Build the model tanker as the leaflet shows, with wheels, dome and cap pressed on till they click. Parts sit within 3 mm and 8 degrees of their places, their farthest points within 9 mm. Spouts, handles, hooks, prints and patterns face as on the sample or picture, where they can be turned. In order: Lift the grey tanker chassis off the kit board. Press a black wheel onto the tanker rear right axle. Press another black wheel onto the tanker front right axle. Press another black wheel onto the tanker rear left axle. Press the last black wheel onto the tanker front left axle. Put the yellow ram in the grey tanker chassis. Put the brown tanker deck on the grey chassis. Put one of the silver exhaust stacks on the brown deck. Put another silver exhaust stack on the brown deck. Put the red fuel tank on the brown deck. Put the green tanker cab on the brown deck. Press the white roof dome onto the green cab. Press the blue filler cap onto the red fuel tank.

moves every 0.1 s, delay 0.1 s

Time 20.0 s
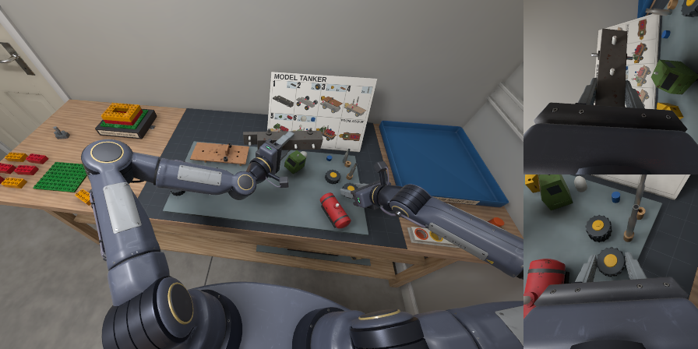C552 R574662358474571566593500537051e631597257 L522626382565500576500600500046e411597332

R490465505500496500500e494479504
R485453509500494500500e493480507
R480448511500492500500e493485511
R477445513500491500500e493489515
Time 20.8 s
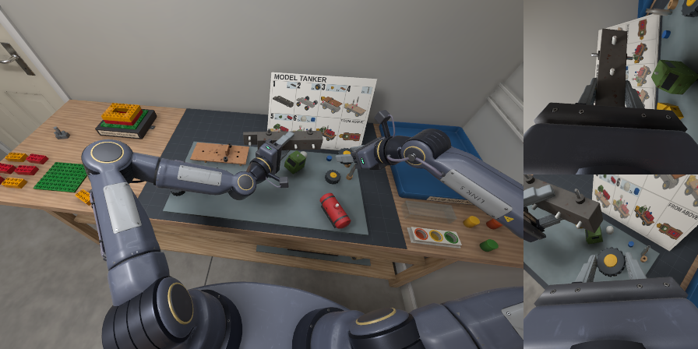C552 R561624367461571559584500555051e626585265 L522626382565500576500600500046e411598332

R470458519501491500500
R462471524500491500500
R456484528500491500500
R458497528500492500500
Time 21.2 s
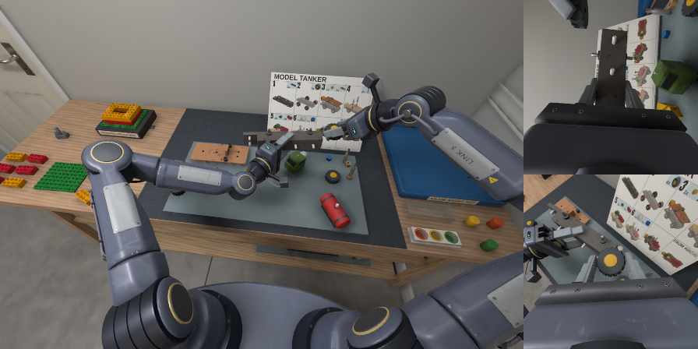C552 R547609376454571552575501566051e619582279 L522626382565500576500600500046e411598332

R466503522501494500500
R479506513501496500500
R489506506
R497504501
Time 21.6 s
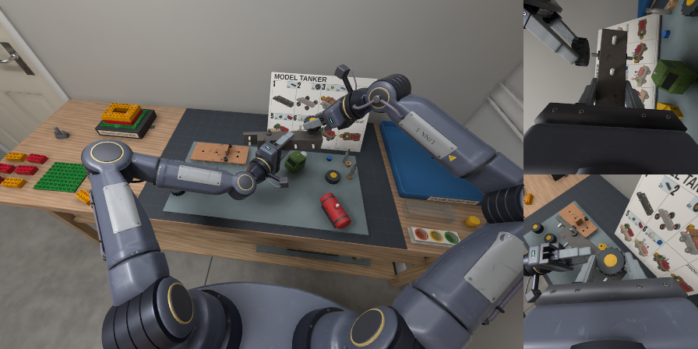C552 R535610384450571549570500572051e611584293 L522626381565500576500600500046e411597332

hold
L500499499
hold
hold
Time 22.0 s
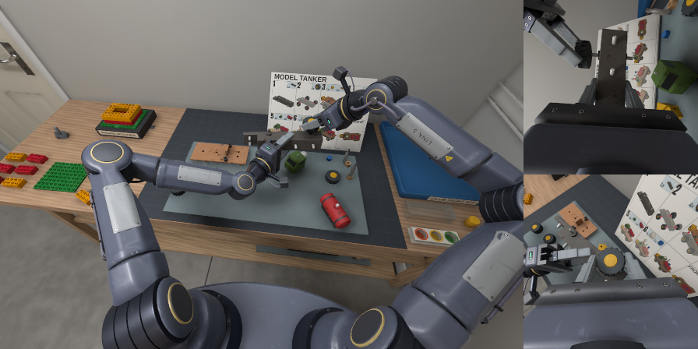C552 R535611385450571549570500572051e611585294 L522626381565500576500600500046e411598332

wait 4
R500500498
R501501498
R501503498
R501505498500499500500
R500506498
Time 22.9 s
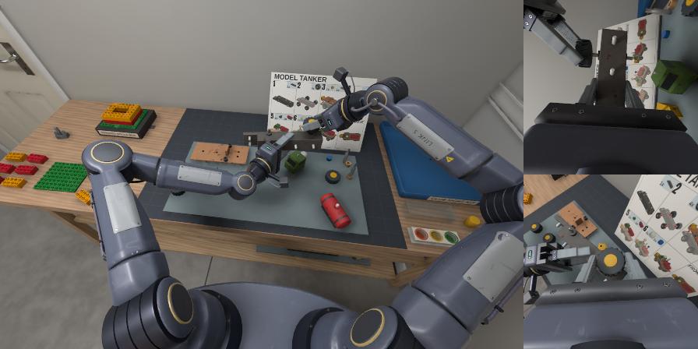C552 R535612384450571549570500571051e611585294 L522626381565500576500600500046e411598332

R500507499
R500507499
R500506499
hold
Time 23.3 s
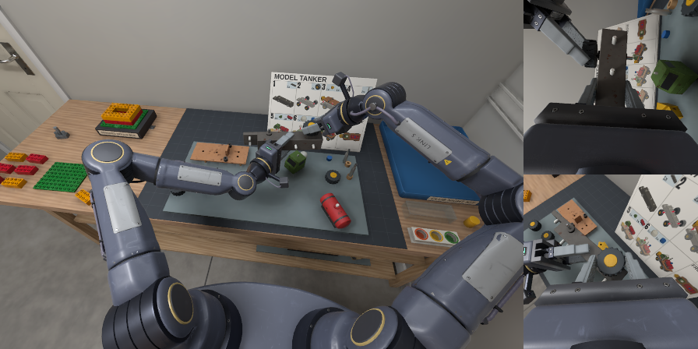C552 R536615384449571548569500572051e612587294 L522626381565500576500600500046e411598332

hold
hold
R500503498 L499494499502500497500
R500505498 L499491499503500494500
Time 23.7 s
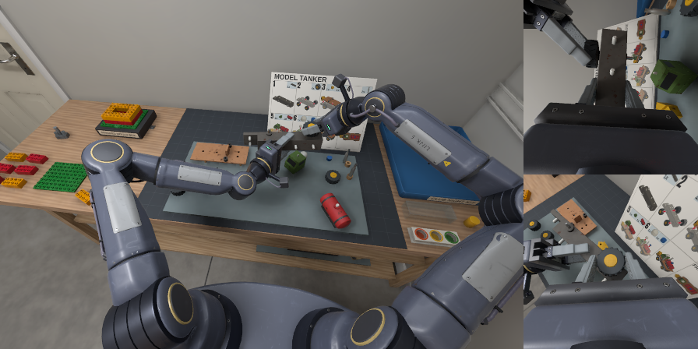C552 R536616384449571549569500572051e612587294 L522627381565501576499600499046e411597332

R500508499499500499500 L500487499504500492500
R501510499 L500484499504500491500
R501512499498501498500 L500483499505500490500
R502514498 L501483499505500489500
